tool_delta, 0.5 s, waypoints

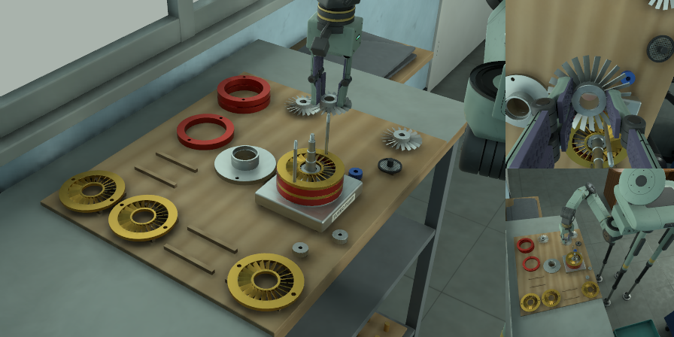R 138 615 1080, 0 100 0, 90 0 -43, 32. Base. Camera 780, 0 59 81, 100 1 0

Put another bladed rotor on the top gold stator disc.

R434508454499500482490 B500500500
